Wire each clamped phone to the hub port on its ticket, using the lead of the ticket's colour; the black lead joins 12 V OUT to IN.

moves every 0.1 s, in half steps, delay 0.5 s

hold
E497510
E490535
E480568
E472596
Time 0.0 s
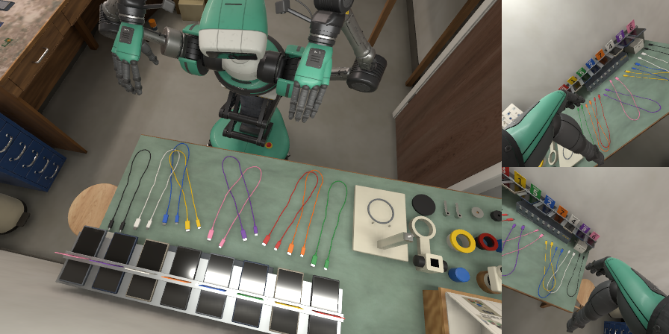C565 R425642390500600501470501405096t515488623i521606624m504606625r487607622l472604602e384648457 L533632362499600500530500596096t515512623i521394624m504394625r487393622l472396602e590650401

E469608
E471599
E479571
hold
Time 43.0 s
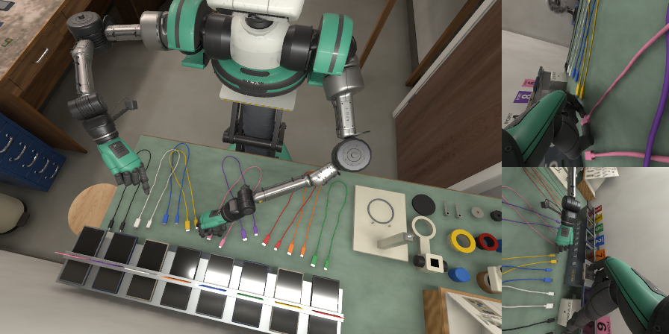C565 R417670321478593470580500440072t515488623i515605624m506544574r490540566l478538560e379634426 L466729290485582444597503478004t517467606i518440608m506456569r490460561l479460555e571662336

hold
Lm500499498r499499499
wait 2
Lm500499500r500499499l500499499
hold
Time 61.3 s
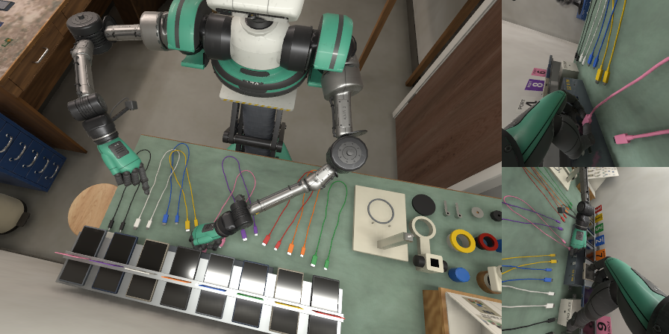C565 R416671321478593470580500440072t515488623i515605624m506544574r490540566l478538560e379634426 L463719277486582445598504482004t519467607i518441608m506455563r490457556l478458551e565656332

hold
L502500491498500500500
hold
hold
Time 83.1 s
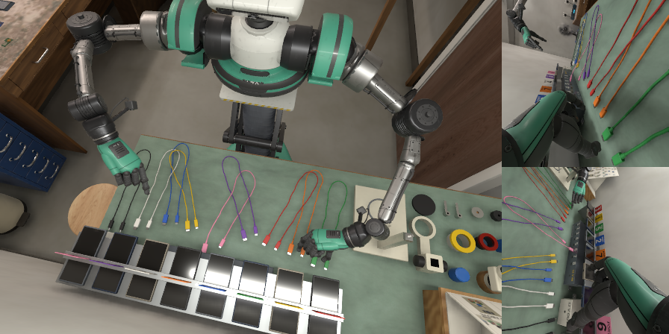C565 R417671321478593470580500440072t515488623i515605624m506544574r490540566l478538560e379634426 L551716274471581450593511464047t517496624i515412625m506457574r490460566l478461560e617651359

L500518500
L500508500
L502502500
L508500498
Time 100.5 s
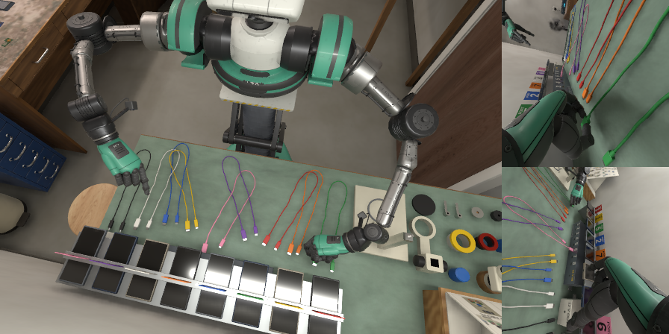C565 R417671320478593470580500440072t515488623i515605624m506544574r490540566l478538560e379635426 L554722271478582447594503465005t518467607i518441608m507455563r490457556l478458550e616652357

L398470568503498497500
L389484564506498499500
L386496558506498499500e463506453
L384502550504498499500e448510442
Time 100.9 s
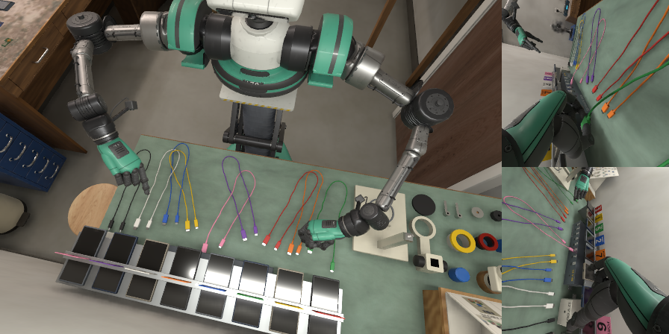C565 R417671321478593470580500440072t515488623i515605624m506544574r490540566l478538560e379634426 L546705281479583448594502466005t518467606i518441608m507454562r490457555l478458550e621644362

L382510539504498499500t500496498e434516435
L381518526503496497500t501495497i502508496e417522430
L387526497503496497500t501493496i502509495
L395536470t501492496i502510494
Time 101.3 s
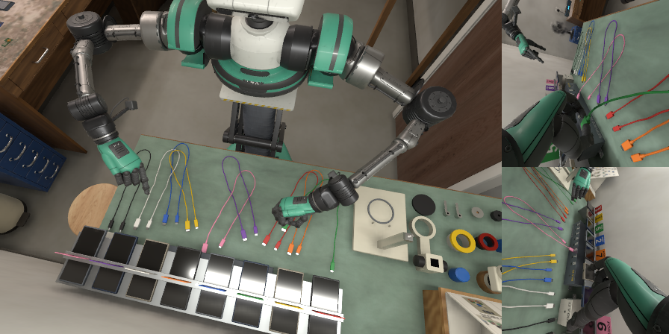C565 R417671321478593470580500440072t515488623i515605624m506544574r490540566l478538560e379634426 L525698295482584450594501467005t517467606i518440608m507454563r490457555l478458550e620643360

L418544446t500491496i501511494
L441546435502498500500t500490495i502512493
L461546437
L471546445500500502500
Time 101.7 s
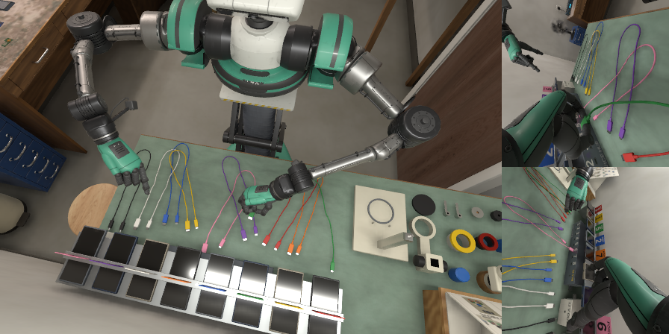C565 R417671321478593470580500440072t515488623i515605624m506544574r490540566l478538560e379634426 L499700303484586452595500469005t517467606i518441608m507454563r490457555l478458550e606646346

L482544455
L490538463
L496530474
L498520484t500494496i502509495
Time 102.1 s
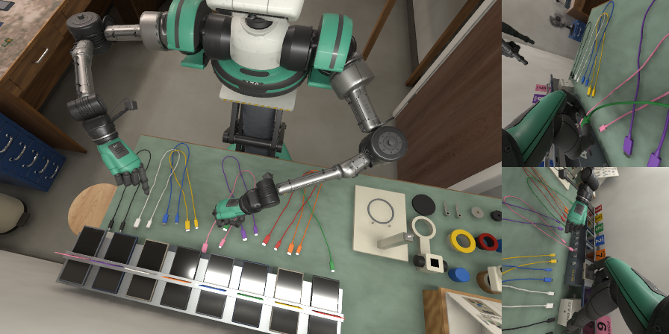C565 R416671321478593470580500440072t515488623i515605624m506544574r490540566l478538560e379634426 L480709293486587453595499470005t517467606i518441608m507454563r490457555l478458550e586652336

L498510492t500497498i501506497m500500499e493498497
hold
hold
hold
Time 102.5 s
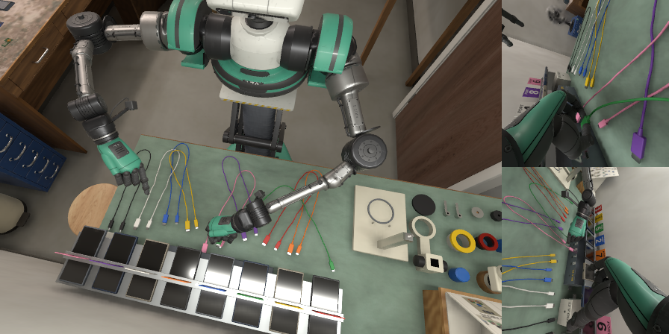C565 R416671321478593470580500440072t515488623i515605624m506544574r490540566l478538560e379634426 L476718284485587454595500469005t517467606i518441608m507454563r490457555l478458550e577657335

hold
hold
hold
hold
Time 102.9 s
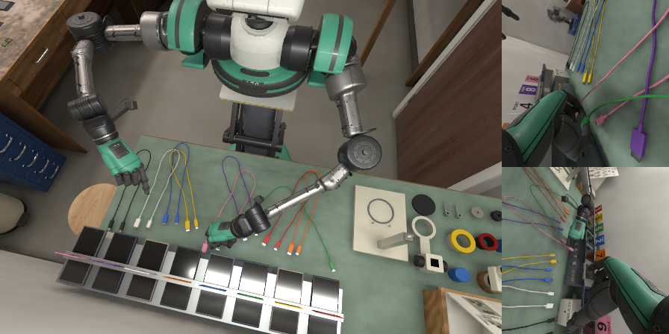C565 R417671321478593470580500440072t515488623i515605624m506544574r490540566l478538560e379634426 L475721281485587453595500469005t517467606i518440608m507454562r490457555l478458550e575658334

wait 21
L499496496500500502500
L496492491501502506500
L495494489
L496496491500502502500
L497498495
hold
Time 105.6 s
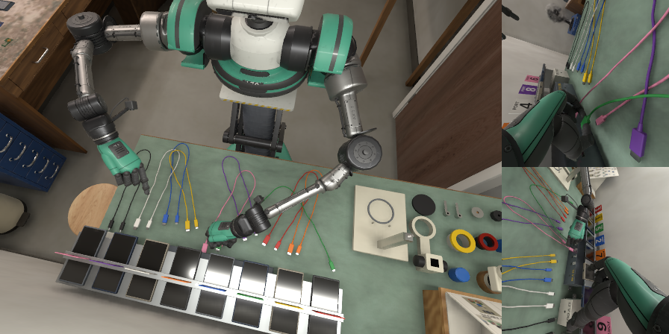C565 R417671321478593470580500440072t515488623i515605624m506544574r490540566l478538560e379634426 L475721281485587453595500470005t517467606i518440608m507454562r490457555l478458550e575658334

hold
L500498500
hold
hold
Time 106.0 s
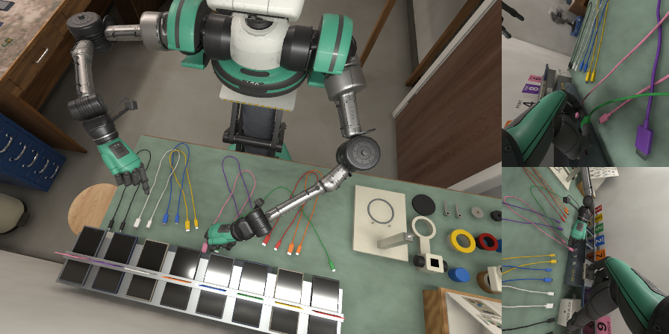C565 R417671321478593470580500440072t515488623i515605624m506544574r490540566l478538560e379634426 L474720279482587454595503468005t517467606i518440608m507454562r490457555l478458550e574659334

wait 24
L500498500
hold
L499498496
L499498494t498497498m500500501
L499500494
L499500494
L499498494
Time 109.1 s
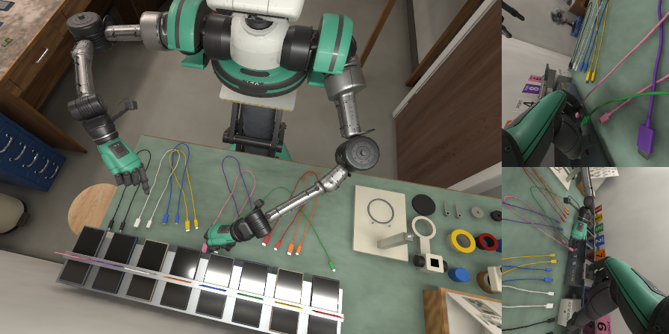C565 R417671321478593470580500440072t515488623i515605624m506544574r490540566l478538560e379634426 L474720279482587454595503468005t517467606i518440608m507454562r490457555l478458550e574659334

L501498494t500496498i502507496
Lt500495497i502508495
Lt500494497i502509495
L499500496t500493496i501510494
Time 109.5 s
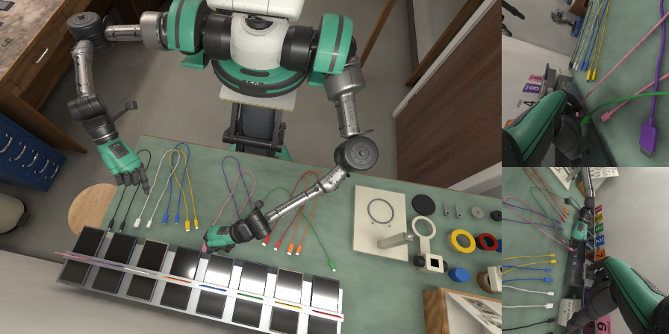C565 R417671321478593470580500440072t515488623i515605624m506544574r490540566l478538560e379634426 L474720278482587454595503468005t516467606i518440608m507454563r490457555l478458550e573659334

Lt500492496i501511494
Lt501490495i502512493
hold
hold
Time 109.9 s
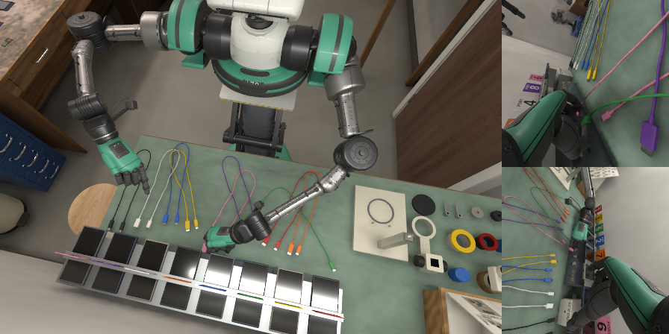C565 R417671321478593470580500440072t515488623i515605624m506544574r490540566l478538560e379634426 L474719277482587454595503468005t516467606i519440608m507454563r490457555l478458550e572659334

hold
hold
hold
hold
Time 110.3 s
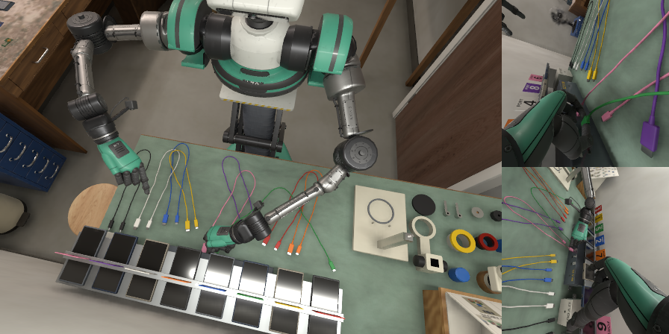C565 R417671321478593470580500440072t515488623i515605624m506544574r490540566l478538560e379634426 L474719277482587454595503468005t517467606i519441608m507454563r490457555l478458550e572659334

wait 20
Lt501490495
hold
hold
hold
hold
hold
hold
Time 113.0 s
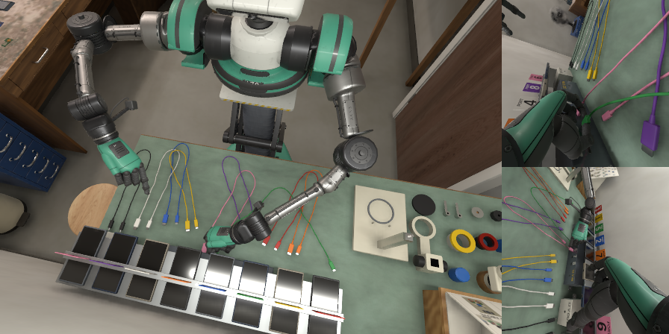C565 R417671321478593470580500440072t515488623i515605624m506544574r490540566l478538560e379634426 L474719277482587454595503468005t517467606i520441608m507454563r490457555l478458550e572659334

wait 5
L501500504t502490495
L502500508
L502500510t502492496i500510494
L504498507t501496498i499507496m500500499
Lt500497499i499506497
L500498502
hold
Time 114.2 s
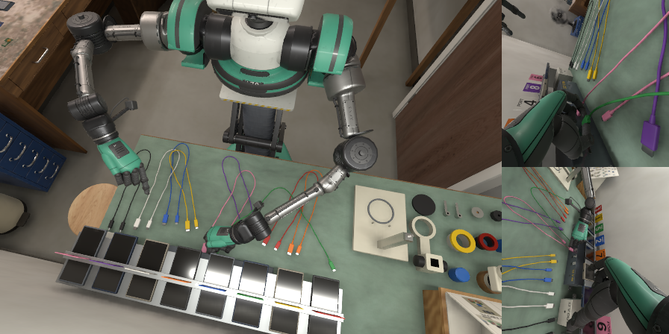C565 R417671321478593470580500440072t515488623i515605624m506544574r490540566l478538560e379634426 L474719278482587454595503468005t518467606i520441608m507454563r490457555l478458550e573659334

hold
hold
hold
hold
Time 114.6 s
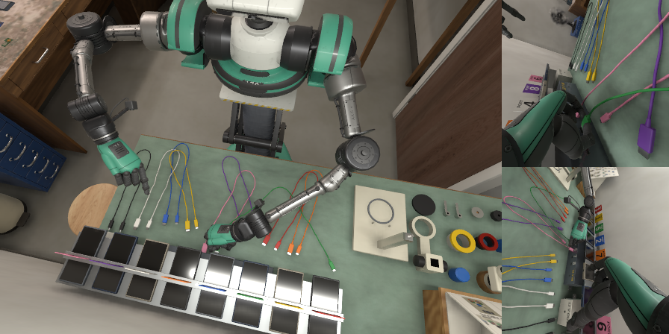C565 R417671321478593470580500440072t515488623i515605624m506544574r490540566l478538560e379634426 L474719279482587454595503468005t519467606i518441608m507454562r490457555l478458550e574659334

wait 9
Lt499496497m500500501
hold
hold
hold
hold
hold
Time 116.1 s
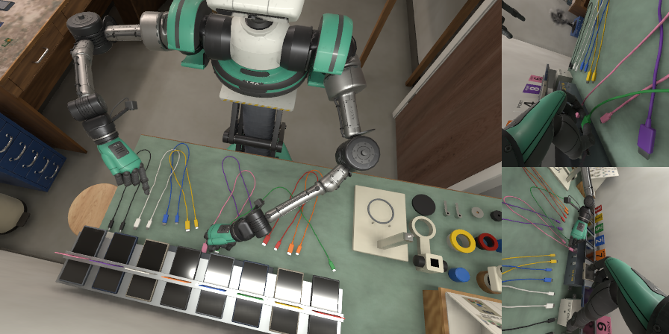C565 R417671321478593470580500440072t515488623i515605624m506544574r490540566l478538560e379634426 L474719279482587454595503468005t519468607i518441608m507454562r490457555l478458550e574659334

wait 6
L500500500496502501500
L500502498492504502500
L499500496
L499500494t498496498i501506497
L499500494
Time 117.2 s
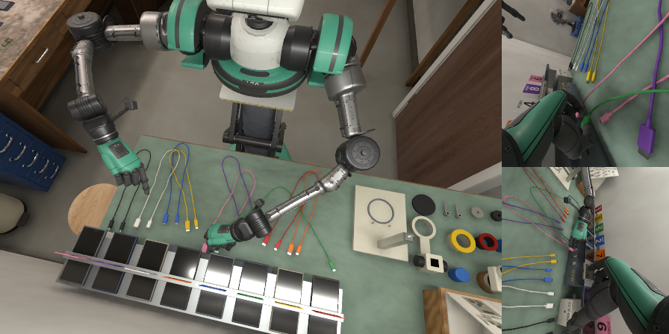C565 R417671321478593470580500440072t515488623i515605624m506544574r490540566l478538560e379634426 L474719279482587454595503468005t518468607i518441608m507454563r490457555l478458550e574659334

L499500494
L499498494
L499498494
Lt499494497i501508496
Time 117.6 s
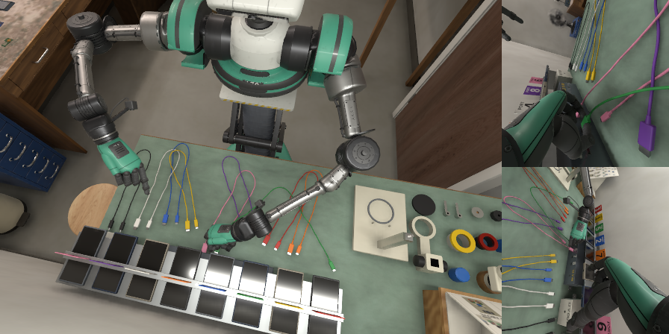C565 R417671321478593470580500440072t515488623i515605624m506544574r490540566l478538560e379634426 L474719278481585451594502466005t518468607i518441608m507454563r490457555l478458550e574659335

L499500496t500493496i502509495
Lt500492496i502510495
Lt500491495i502511494
Lt499490494i502512493
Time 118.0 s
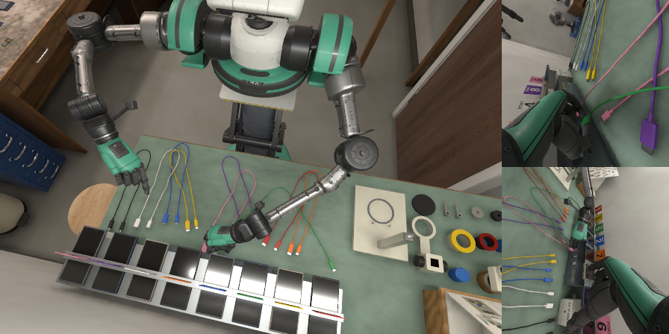C565 R417671321478593470580500440072t515488623i515605624m506544574r490540566l478538560e379634426 L474719277481585451594502466005t517467607i518441608m507454563r490457555l478458550e573659335

hold
hold
hold
hold
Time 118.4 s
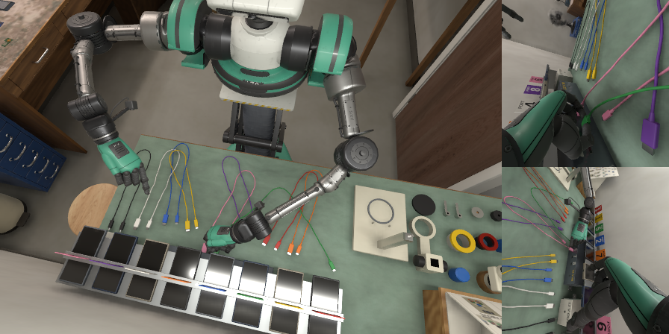C565 R417671321478593470580500440072t515488623i515605624m506544574r490540566l478538560e379634426 L474719277481585451594502466005t518467606i518441608m507454563r490457555l478458550e573659335

hold
hold
hold
hold
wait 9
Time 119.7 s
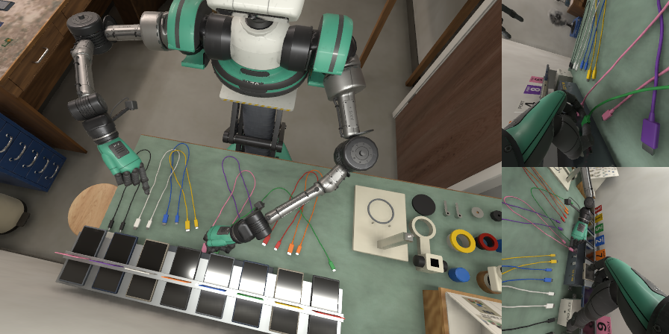C565 R417671321478593470580500440072t515488623i515605624m506544574r490540566l478538560e379634426 L474719277481585451594502466005t518467606i518441608m507454563r490457555l478458550e573659335

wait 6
L500502498498498500500t500487493i503514492r500500501
L500502498494498501500t501482489i504519488l500500501
L500502498492496502500t501481489i504519487
L497502497495496503500t501480488i505520487
L497500495496496501500i504520487r500500499
L498500492496498501500
L498500490
L499502488
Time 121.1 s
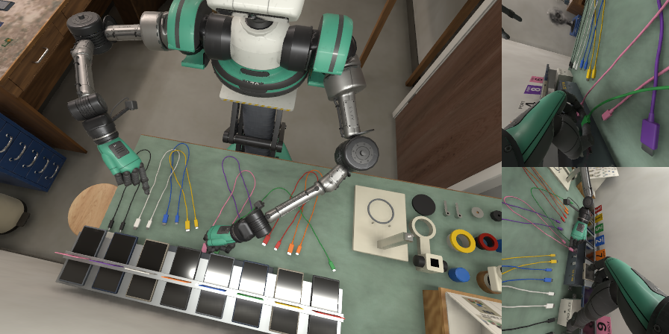C565 R417671321478593470580500440072t515488623i515605624m506544574r490540566l478538560e379634426 L474719277481584449594502467005t518467606i518441608m507454563r490457556l478458551e573659335

hold
hold
hold
hold
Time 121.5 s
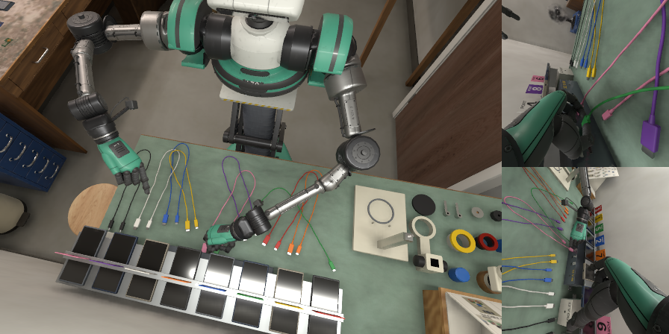C565 R417670321478593470580500440072t515488623i515605624m506544574r490540566l478538560e379634426 L474720277481582446595502469005t518467607i518441608m507454563r490457556l478458551e574659335

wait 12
L498500490500498500500
hold
hold
hold
hold
hold
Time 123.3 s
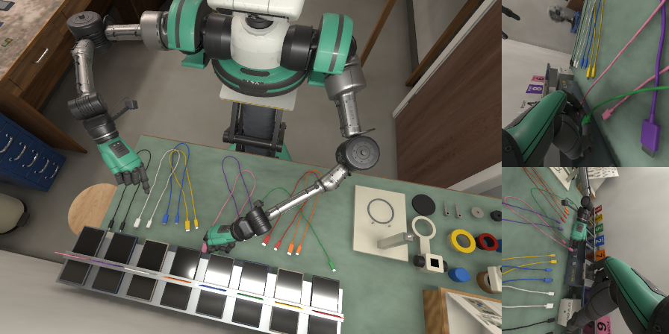C565 R417670321478593470580500440072t515488623i515605624m506544574r490540566l478538560e379634426 L474720277481582446595502469005t518467606i519441608m507454563r490457556l478458551e574660335

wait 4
L497502488498496500500
L495500489498494500500
L495500487498494500500
L497500484498494500500
L496500482
L497502486500496500500
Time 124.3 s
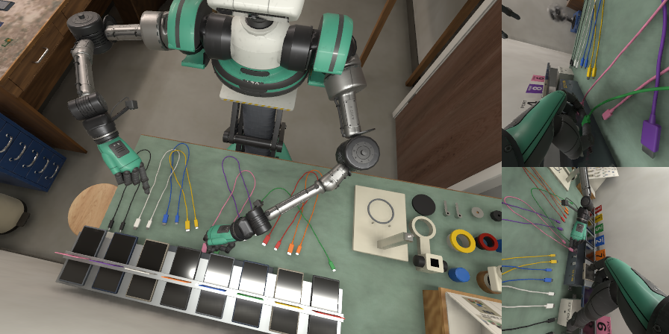C565 R417670321478593470580500440072t515488623i515605624m506544574r490540566l478538560e379634426 L474720277481582446595502470005t518467606i519441608m507454563r490457556l478458551e574659335

L498502490
hold
hold
L501502494
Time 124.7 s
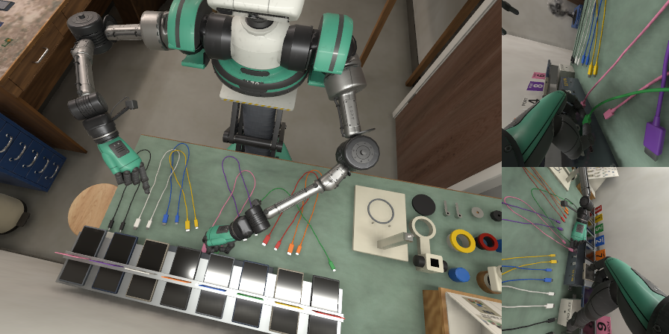C565 R417670321478593470580500440072t515488623i515605624m506544574r490540566l478538560e379634426 L473719276483581444596502473005t518467606i519441608m507454563r490457556l478458551e574659335

hold
hold
hold
hold
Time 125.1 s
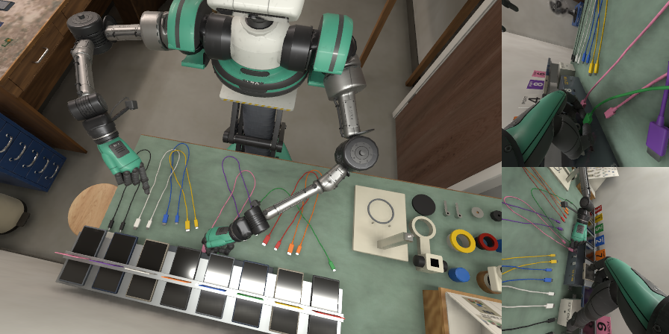C565 R417670321478593470580500440072t515488623i515605624m506544574r490540566l478538560e379634426 L473719275483581444597502474005t518467607i518441608m507454563r490457556l478458551e573659334

hold
hold
hold
hold
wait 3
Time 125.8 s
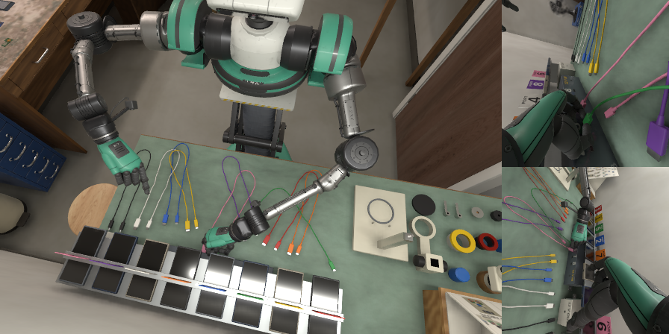C565 R417671321478593470580500440072t515488623i515605624m506544574r490540566l478538560e379634426 L473719275483581444597502474005t518467607i518441608m507454563r490457556l478458551e573659334

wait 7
Lt500480487
hold
hold
hold
hold
hold
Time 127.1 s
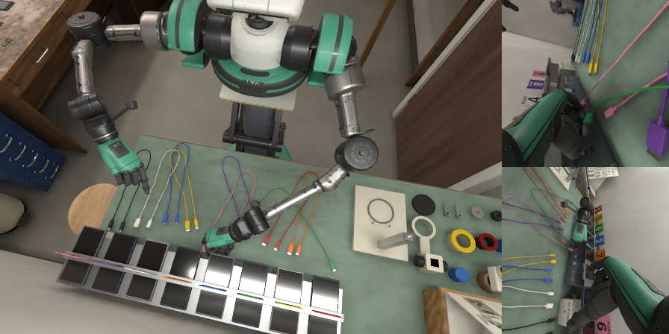C565 R417671321478593470580500440072t515488623i515605624m506544574r490540566l478538560e379634426 L473719275483581444597502474005t517467607i518441608m507454563r490457556l478458551e573659334

hold
L499500496t501485491i503515491
L500500498t500496498i501505498
L500500500t500501500i500499500
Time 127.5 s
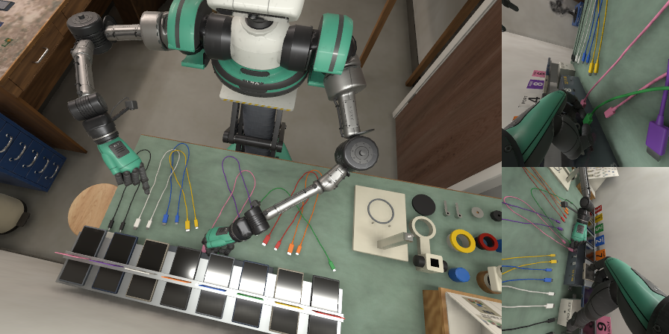C565 R417671321478593470580500440072t515488623i515605624m506544574r490540566l478538560e379634426 L473719275483581444597502474005t517467607i518441608m507454563r490457556l478458551e573659335

L500500502t500502500
L502500508t500503500i500498500e503492497
L503500516t500503500i500497500
L505500523502498500500i500497500
L508502527506496499500i500497500
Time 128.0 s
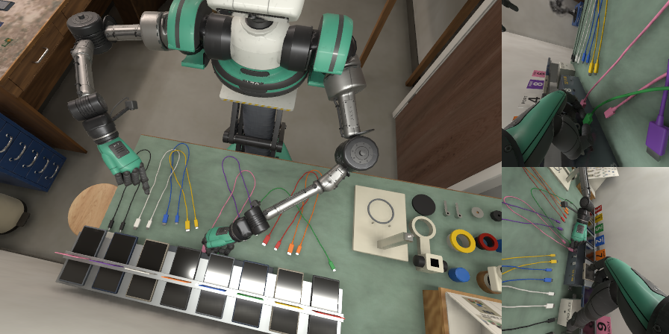C565 R417671321478593470580500440072t515488623i515605624m506544574r490540566l478538560e379634426 L473720275483581444597502474005t517467607i518441608m507454563r490457556l478458551e573659334

L507504521510494498500t500499500m500501502r500501502l500500501
L503504516514492497500t501499500m500502506r500502504l501502503
L502502508510494498500m500502507l501502506
Lm500501507r500501506l501501503
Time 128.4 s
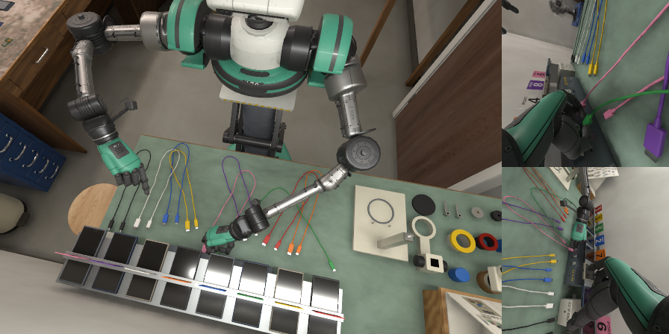C565 R416671321478593470580500440072t515488623i515605624m506544574r490540566l478538560e379634426 L473719276484581444597502475009t517470607i518439608m507454563r490457556l478458551e575658334

Li499500500m500500505l500500502
Lm500500504r500500504l500500502
hold
Lr500500502
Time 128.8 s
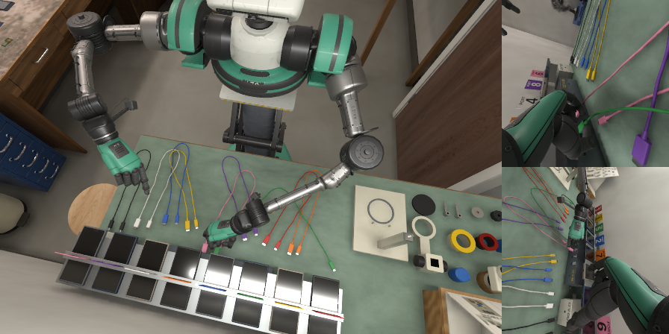C565 R417671321478593470580500440072t515488623i515605624m506544574r490540566l478538560e379634426 L475720281486584448598502478010t517471607i518436608m507455564r490458557l478458552e576658335

Ll500500501
hold
Lr500500501l501500501
hold
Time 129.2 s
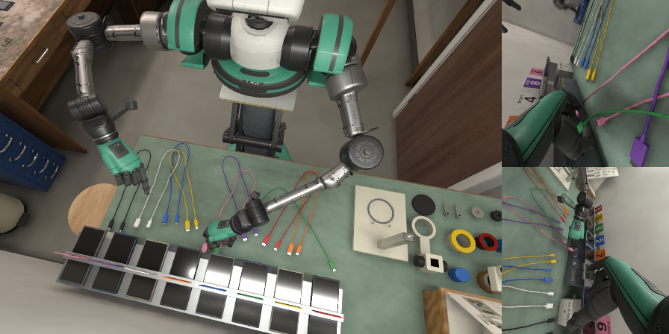C565 R417671321478593470580500440072t515488623i515605624m506544574r490540566l478538560e379634426 L475720281488586450598502480009t517470607i517436608m507457574r490459564l478460558e576658335

hold
Ll500501501
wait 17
Li500501500
Lt500495500i501506500
L502502500
L502504500i501506500
hold
L502500502t500499500
Lt500498500
L500500498t500500499i500502499
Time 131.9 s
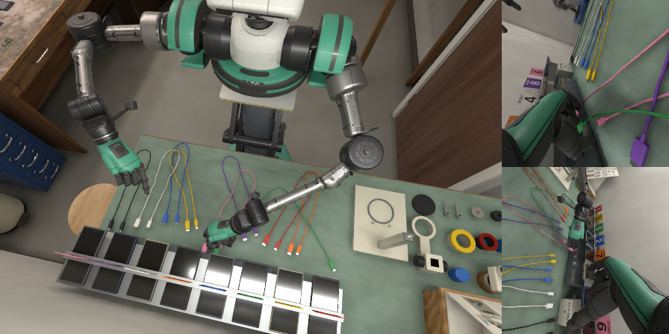C565 R417671321478593470580500440072t515488623i515605624m506544574r490540566l478538560e379634426 L475720281488586450598502480005t517468607i518439608m507457574r490459566l479461560e576658335

L499500496t501495496i501507496m500500498r500500498l500499498
L497500495t500499500i500499500m500499500r500501500l501500500
L496498493
L498496492r500500501l500500501
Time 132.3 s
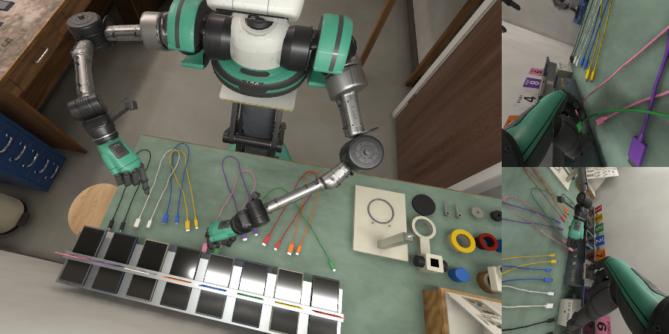C565 R417671321478593470580500440072t515488623i515605624m506544574r490540566l478538560e379634426 L475721281488586450598502480000t517465607i519443608m507457574r490459566l479461560e576658335

L498498492
L497496488
L497496484i499499501
L498496482
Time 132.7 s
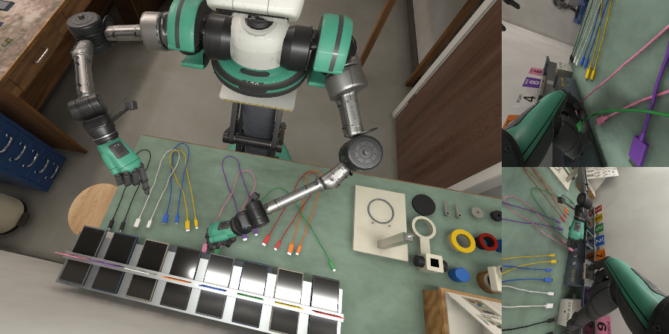C565 R417671321478593470580500440072t515488623i515605624m506544574r490540566l478538560e379634426 L475721280488586450598502480000t518463606i519445607m507456573r490460565l479461559e576658335

L499498478t498501501
L501498477i499499501
L500498482t497501501
Li499498502
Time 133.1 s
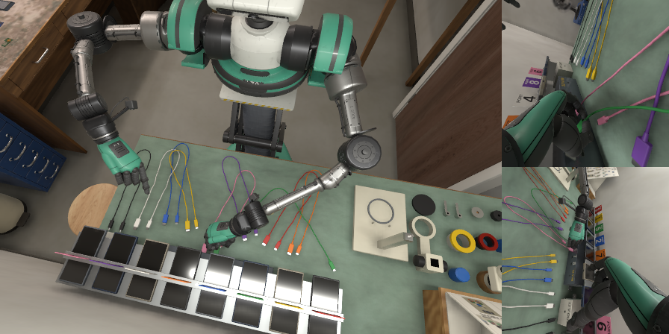C565 R417670321478593470580500440072t515488623i515605624m506544574r490540566l478538560e379634426 L474721280488586450598502480000t519463606i519443607m507456574r490460566l479461560e575658335

hold
hold
Lt496501501
Li499497503
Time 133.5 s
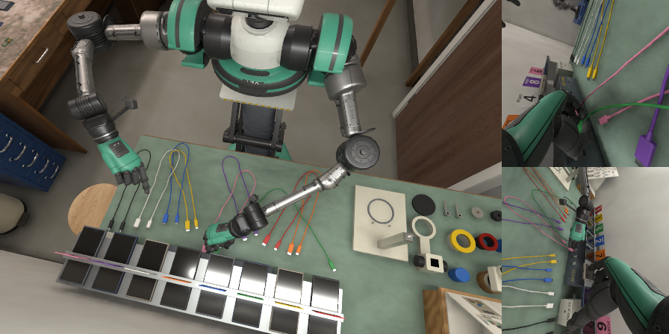C565 R417670321478593470580500440072t515488623i515605624m506544574r490540566l478538560e379634426 L474721279488586450598502479000t519463606i519444607m507456574r490460566l478461560e574658334

Lt495501501
hold
hold
Li498496503
Lt494502502i498496504
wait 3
Lt493502501
hold
Li498495504
hold
hold
Lt492503501
hold
hold
Li498495503
hold
hold
Lt492503501i498495503
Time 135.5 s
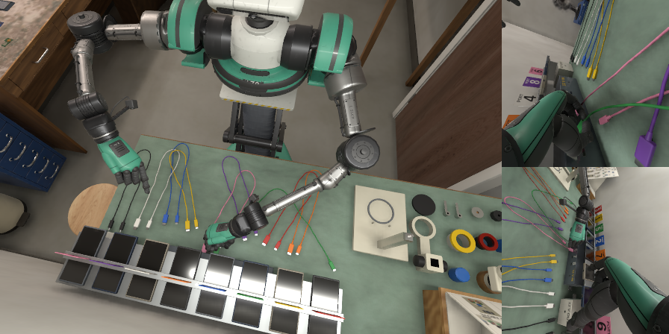C565 R417670321478593470580500440072t515488623i515605624m506544574r490540566l478538560e379634426 L474721279488586450598502480000t518463606i518443608m507456574r490460566l478461560e574658334

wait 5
Lt492504502
hold
hold
hold
hold
Li498495502
hold
hold
L499496478t491505502
L499496476
L498496474t494504501i499498501
L500496471t499496498i501506498m500501499r500500498l500500499
Lt501488494i503512493m500500497r500500497l501500497
Lt502482489i504518489
Lt500483490i501515490m500500497r500500497l501499497
Lt498487493i498513493m500500497r500500497l501500498
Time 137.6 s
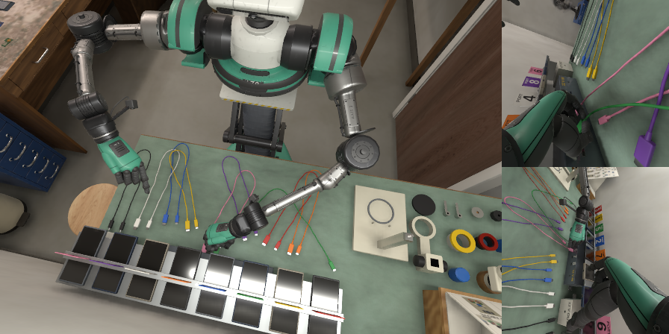C565 R417670321478593470580500440072t515488623i515605624m506544574r490540566l478538560e379634426 L474721279488586450598502480000t518463606i518442608m507456574r490460566l478461560e574659334

Lt499489495i500512494m500500497l500500498
Lt500490495i501511494m500500497r500500497l500500498
Lt499492497i500509496m500500497l500500498
L499494478t498494498i499507497m500500497r499500497l500499498
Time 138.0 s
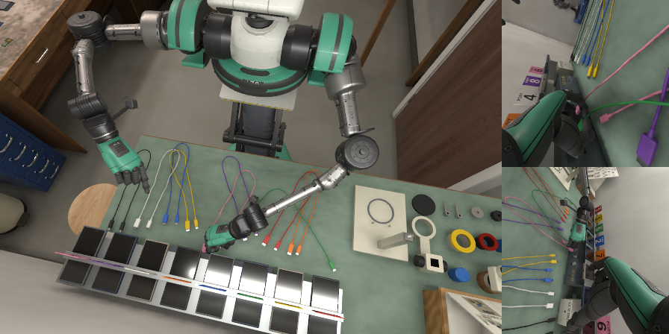C565 R417670321478593470580500440072t515488623i515605624m506544574r490540566l478538560e379634426 L474721278488586450598502480000t522460604i524445606m507456571r490460564l479461557e573658334

Lt499496499i500505498m500500497l500499498
Lt500497499i501504499m500500497r500499498l500499498
Lt499497500i500503500m500499498
Lt499498500l500499499
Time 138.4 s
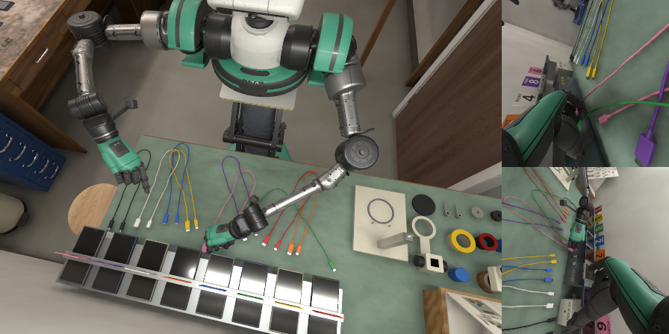C565 R417670321478593470580500440072t515488623i515605624m506544574r490540566l478538560e379634426 L474721278488586451598502479000t520460604i521445606m507456568r491460560l479460555e573659334

Lm500499499r499499499
hold
Li500502500r499498499
hold
